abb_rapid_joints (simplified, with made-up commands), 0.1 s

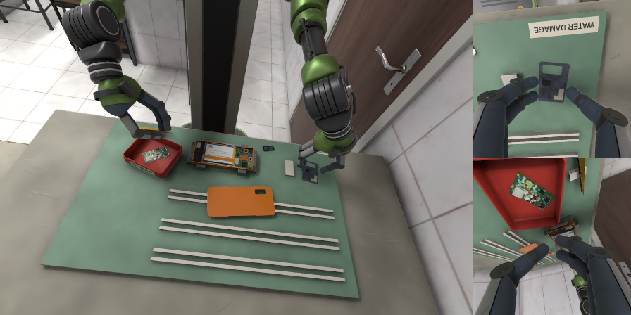R joints -2 -16 101 25 -43 -159, 441 -92 953, 8 63 -78, -96 26 11, 8, tips 0 -13 145, 12 12 147, -12 12 147. L joints 5 -3 85 -40 -73 -97, 444 320 882, 0 0 -100, 20 98 0, 38, tips 0 28 145, 12 -27 147, -12 -27 146. Torso joints 827. Base. Camera 797 59 1388, -57 7 -82, -6 99 13
T_ROB_R: MoveAbsJ [-1.6,-15.6,101.4,25.4,-42.8,-158.5], v10, fine, tool0;
T_ROB_R: g_MoveTo 8.0;
T_ROB_R: Set_thumb [0.0,-12.9,145.4];
T_ROB_R: Set_index [11.5,12.3,146.7];
T_ROB_R: Set_middle [-11.5,12.1,146.6];
T_ROB_L: MoveAbsJ [5.1,-3.1,84.8,-39.9,-73.2,-97.5], v10, fine, tool0;
T_ROB_L: g_MoveTo 37.8;
T_ROB_L: Set_thumb [0.0,27.7,145.2];
T_ROB_L: Set_index [11.5,-27.3,147.1];
T_ROB_L: Set_middle [-11.5,-27.0,146.4];
Set_torso [827.1];
Set_base [0.0,0.0,0.0];

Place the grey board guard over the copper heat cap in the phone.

T_ROB_R: g_MoveTo 8.2;
T_ROB_R: Set_thumb [0.0,-13.2,145.3];
T_ROB_R: Set_index [11.5,12.6,147.4];
T_ROB_R: Set_middle [-11.5,12.4,146.5];
T_ROB_L: MoveAbsJ [5.1,-2.7,82.4,-40.3,-71.6,-96.1], v100, fine, tool0;
T_ROB_L: g_MoveTo 37.5;
T_ROB_L: Set_thumb [0.0,28.0,145.0];
T_ROB_L: Set_index [11.5,-27.2,147.1];
T_ROB_L: Set_middle [-11.5,-27.4,146.3];
Set_base [0.0,0.1,0.0];
